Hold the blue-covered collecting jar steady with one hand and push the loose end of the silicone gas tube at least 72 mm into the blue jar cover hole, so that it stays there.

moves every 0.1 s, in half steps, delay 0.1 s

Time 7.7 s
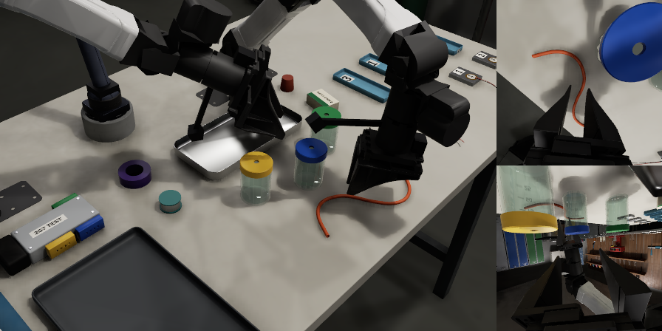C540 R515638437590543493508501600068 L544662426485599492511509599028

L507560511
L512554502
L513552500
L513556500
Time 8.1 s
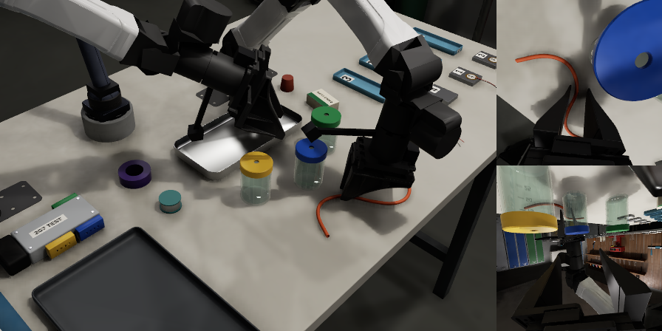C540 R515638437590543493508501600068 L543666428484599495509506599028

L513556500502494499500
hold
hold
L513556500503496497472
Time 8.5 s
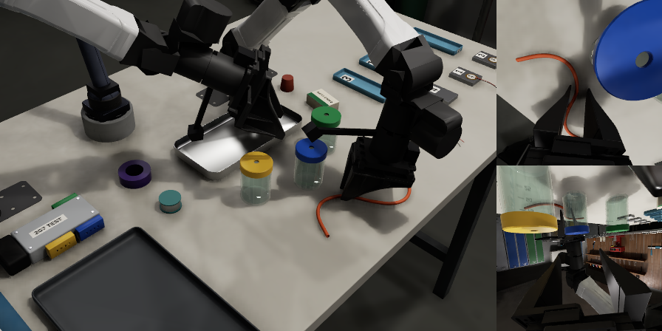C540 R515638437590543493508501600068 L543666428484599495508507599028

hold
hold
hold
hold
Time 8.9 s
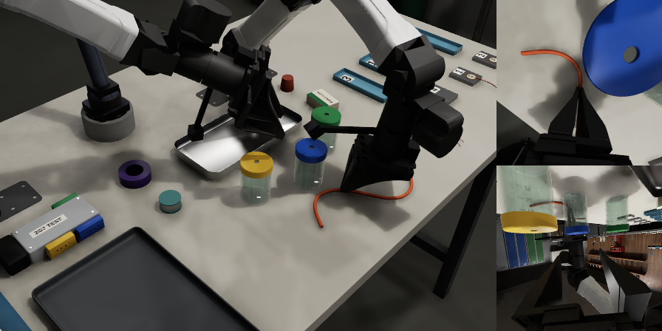C540 R515638437590543493508501600068 L543666431482598498507504600004

hold
L519500487491494495500
L524450491485492495500
L528418496481486494500
R501512498500502500500 L531388501477482493500
L536358505471478491500
L535342509467474492500
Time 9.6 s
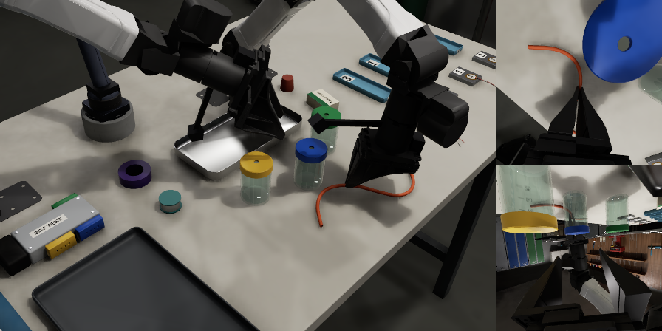C540 R515638437590543493508501600068 L547659431485598491502510600004

L521348519470472497500
L508362530474470504500
L495370536473466513500
L487372542471462518500
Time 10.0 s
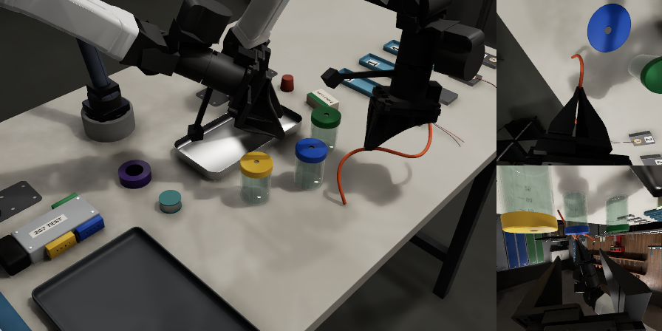C540 R515638437590543493508501600068 L552640434491596475490524597004

L477376547469458526500
L465382548469456534500
L451398544471458541500
L440418538473462548500
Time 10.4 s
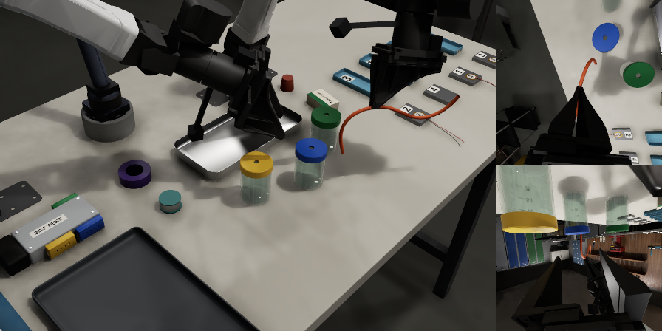C540 R515638437590543493508501600068 L552624441489591459469536588004

L434442530478468552500
L434462526482474551500
L440476519488478546500
L445484515492484539500
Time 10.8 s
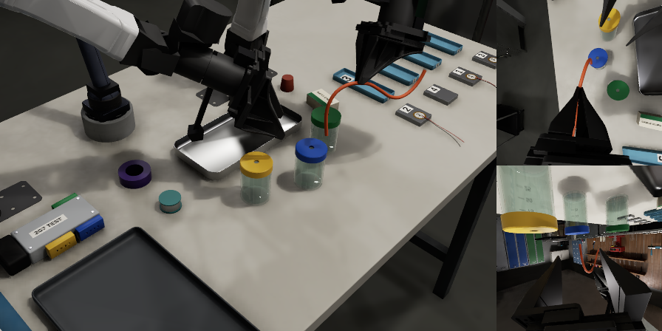C540 R515638437590543493508501600068 L544620445477583450451535580004

L453486509494490532500
L459486504
L468486503497496516500
hold
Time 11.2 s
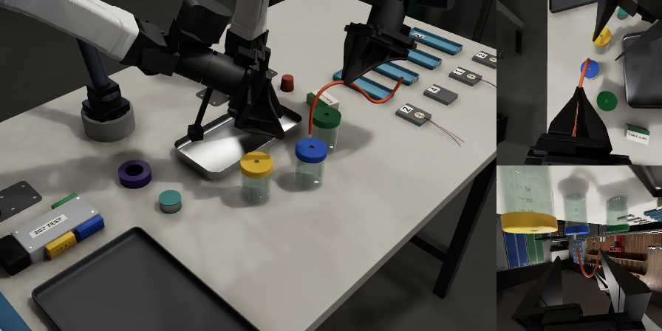C540 R515638437590543493508501600068 L540620446470580448445530578004

L485486502497498503500
L491488501496500501500
L493488502496500499500
hold
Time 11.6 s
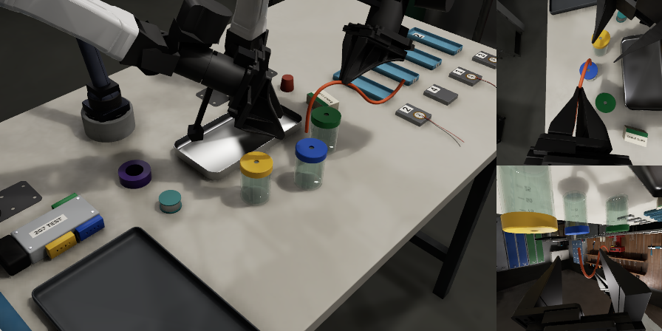C540 R515638437590543493508501600068 L540620446469580448445530578004

hold
hold
R527510500501500496500 L501510498499500502500
R552512501500496492500 L509528497
R569522500501496490500 L512534495501502504500
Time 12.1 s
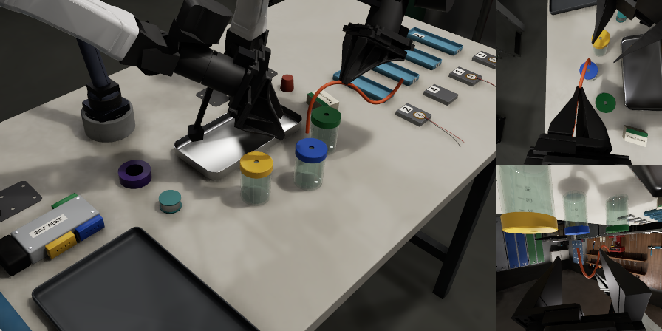C540 R516639437590543492508501600068 L540620446469580448445530578004

R578526497 L514534496
R577522494 L514532494499502502500
R574518497502496488500 L512526495
R571514501 L511522497
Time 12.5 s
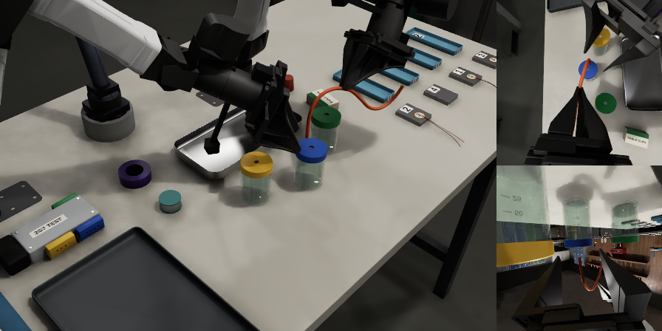C540 R524646436590543492509501600068 L541623445468580449445528578004

R566514503502496488500 L509522497
R556512502 L511522497
R546508501 L511522499
R535500502 L511524499
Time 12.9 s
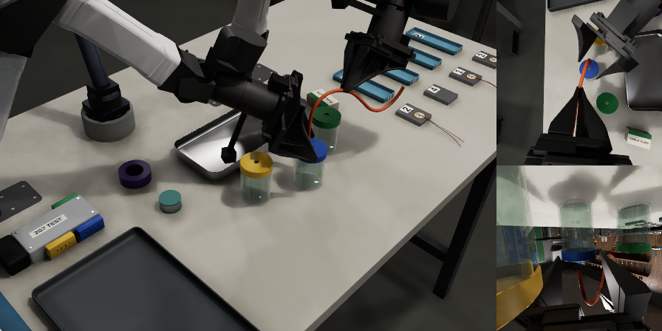C540 R530649435591541491509500600068 L541624445468580448445529578004

L511526499
R520496504500496494500 L511528499
R514500502501498496500 L511528499
hold
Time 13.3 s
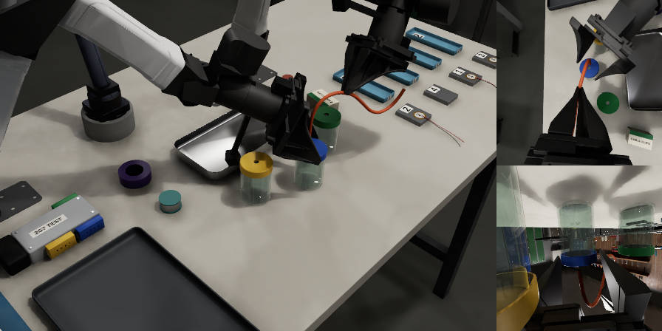C540 R531649435591541492509500600068 L541625445468580448445529578004

hold
L508516500499500502500
L506512502
L503512503501500502500
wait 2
R512504502501498498482 L503518503503500505500
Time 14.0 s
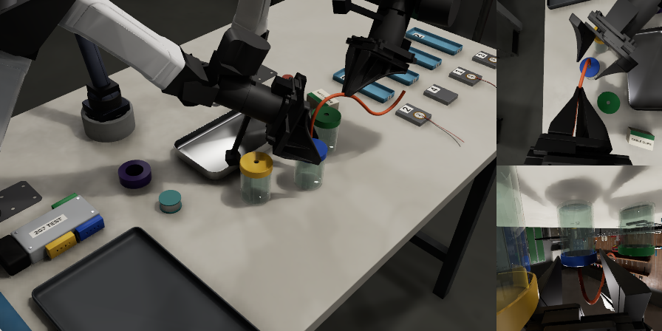C540 R531649435591541492509500600068 L542626445469580448445529578004

L505522504504498507500
L505524506
R512504502501498498493 L505524506
L503522505
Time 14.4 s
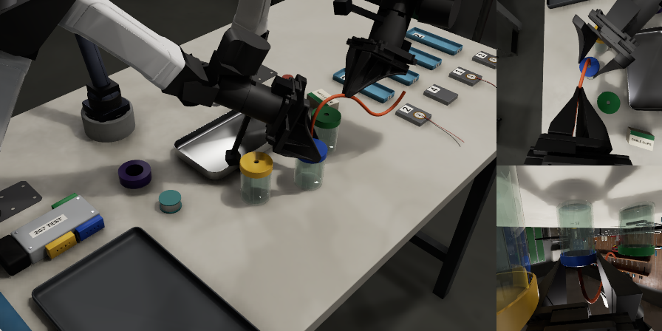C540 R531649435591540492509500600054 L542627445468580449444528578004

R512504502501498498493
L501516502
L501514502
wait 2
L502522507504498507500
L502528507505498510500
L504532507507498511500
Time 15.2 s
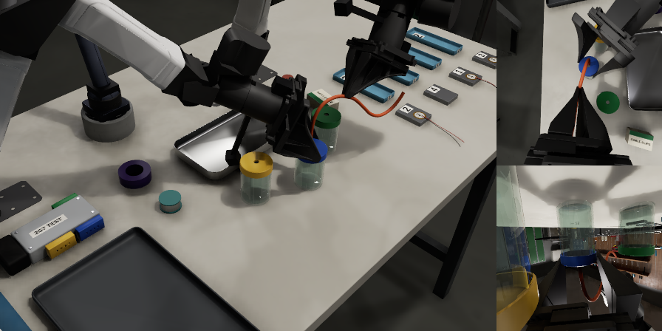C540 R531649435591540492509500600054 L542627446468580449444527578004

L505532506
L505530504
L506526502504498507500
L506524500
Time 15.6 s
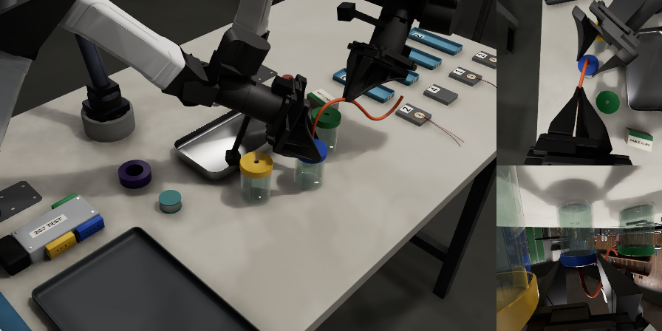C540 R531649435591540492509500600054 L542629446466580450443525578004

L509524499504498507500
L510524495
L511524491503500505500
L509522490503500505500
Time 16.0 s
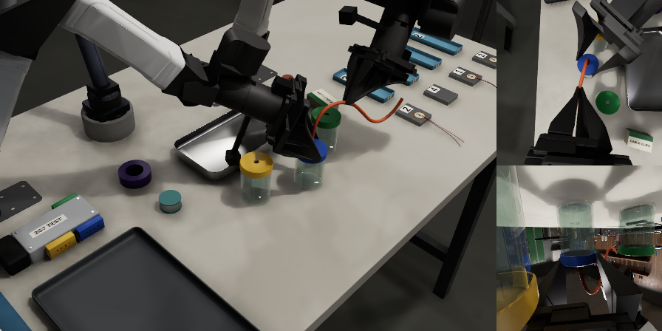C540 R531649435591540492509500600054 L543631446464580451442522579004

L508518488503502505500
L508514488
L507510490
L506506494
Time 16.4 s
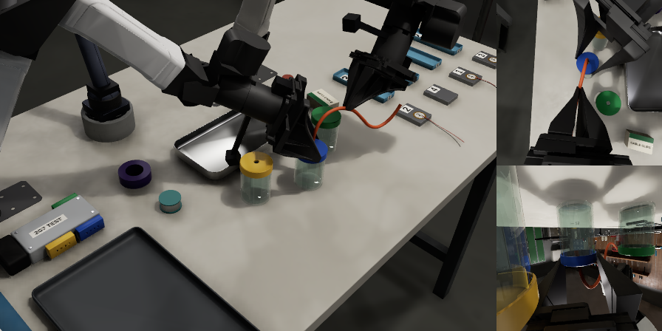C540 R531649435591540492509500600054 L543633445462580453442519579004

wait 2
L504502495
L504502495499500498500
L499500498498500487500
L494498498497498476500
L492506498498498472500
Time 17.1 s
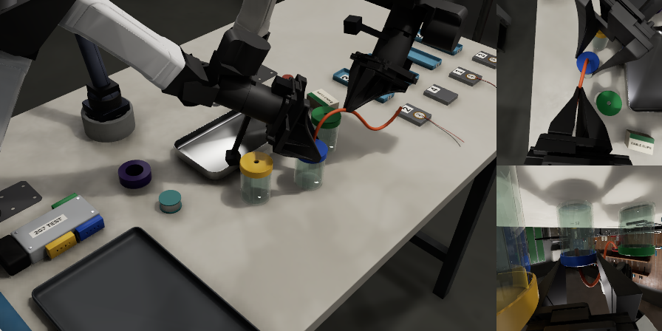C540 R531649435591540492509500600054 L543634445462580453442520579004

L493510496502498471500
L500516487507498471500
L505524485511498470500
L504526487516496469500
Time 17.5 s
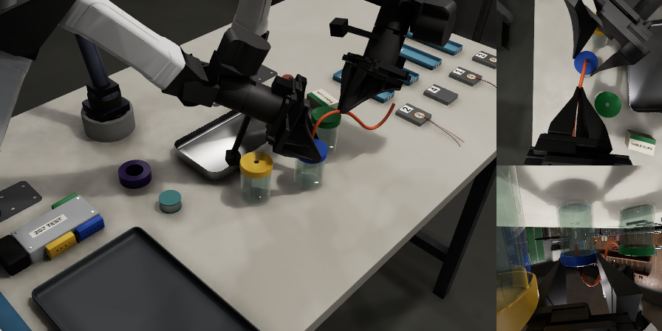C540 R531649435591540492509500600054 L540635445470583454445524580004

L503518489517496465500
L503506490517494463500
L505500491515494463500
L502498492515494463500
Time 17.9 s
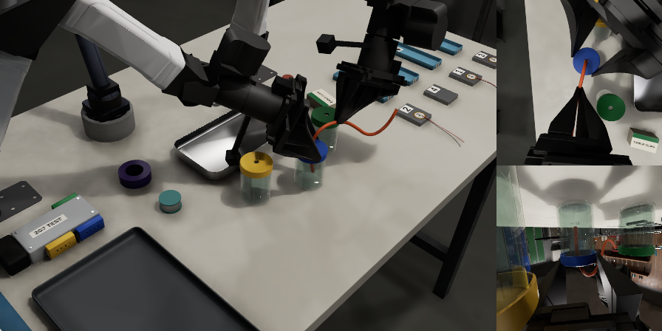C540 R531649435591540492509500600054 L539639443480590462449523583004

L504498495515494463500
L506494494515492463500
L510486488512492460500
L513478485510492459500
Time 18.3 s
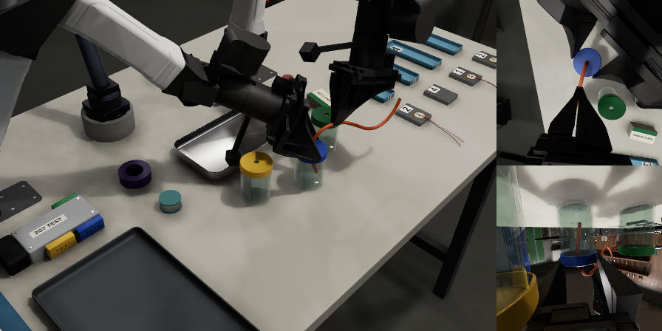C540 R531649435591540492509500600054 L537639442492595469453524585004

L514474481508492459500
L513476483508492459500
L510482486510492459500
L509488492510492459500
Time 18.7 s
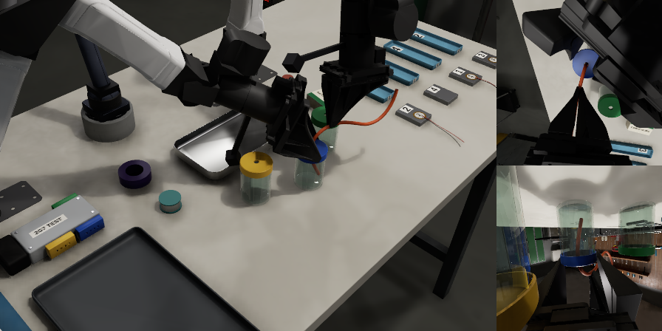C540 R531649435591540492509500600054 L536639441506597477456523587004

L504496495512494462500
L504498495512494462500
L501504496513494464500
L497520503519494466500
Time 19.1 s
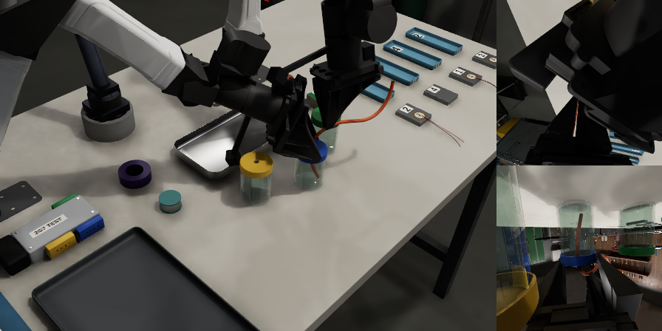C540 R531649435591540492509500600054 L535639440520597484460523589004

L491534510526496470500
L488538513527496475500
L481540513524496484500
hold
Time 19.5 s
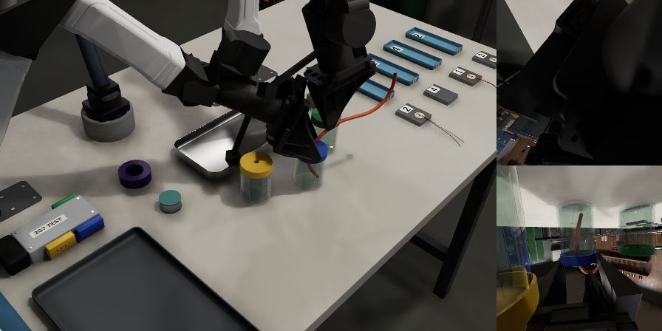C540 R531649435591541492509500600054 L536639440537592491464523590004

hold
hold
L463544503
hold
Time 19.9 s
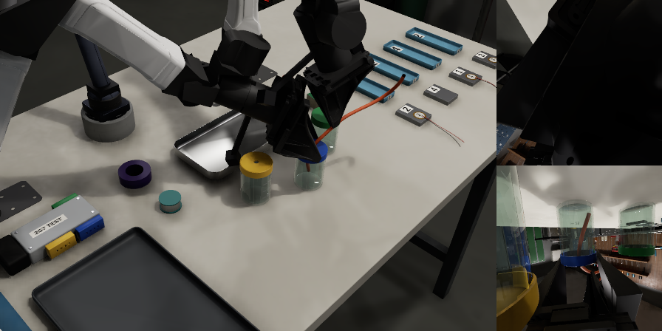C540 R531649435591541492509500600054 L538639441543590494464523591004

hold
L475520507505492525500
L487498509502488534500
L488494511503488545500
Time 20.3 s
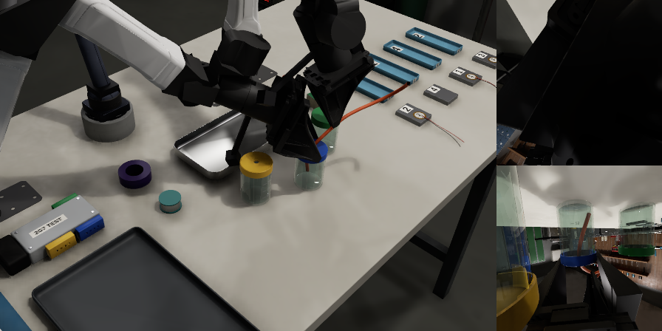C540 R531649435591540492509500600054 L538639441543590495464523590004

L490492512502492549500
L485492508501496546500
L481502509501500544500
L477512506501504544500
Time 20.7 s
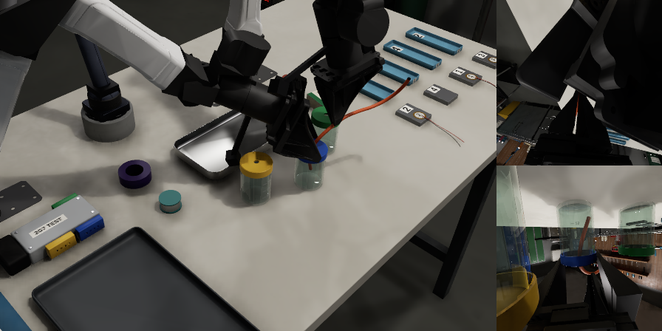C540 R532649435591540492509500600054 L539637442526596495454517587004

L479518502499506544500
L484528497495508543500
L488536492492508539500
L490536491488512538500
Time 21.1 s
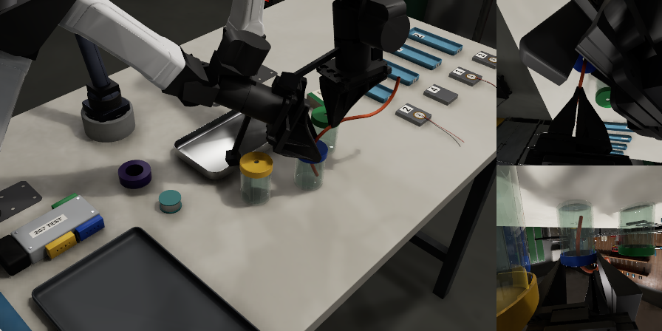C540 R532649435591540492509500600054 L538640442509599495452509587004

L491534489485514535500
L491534487481516534500
L490534486479516533500
L488538486477518533500
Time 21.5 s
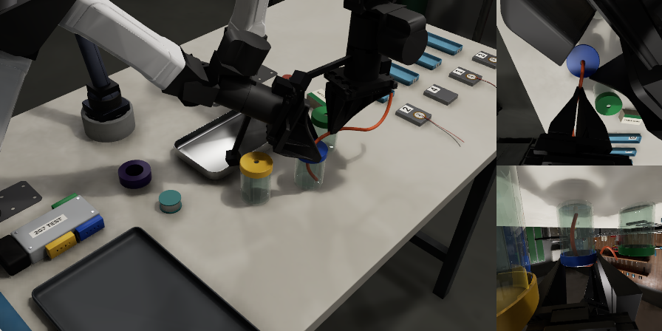C540 R532649435591540492509500600054 L538644442494599490454506589004

L488538486478518531500
L488530486480516525500
hold
L488514490490508512500
